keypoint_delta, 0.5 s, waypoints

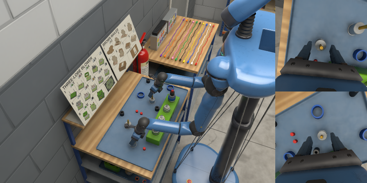R 95 1449 1400, -27 94 21, 62 0 78, 62. L -51 1483 1003, -31 94 12, 35 0 94, 62. Base. Camera 1557, -1 71 70, 100 2 0

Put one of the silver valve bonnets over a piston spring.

R500500500 L501539501499499499499499499 B500500500
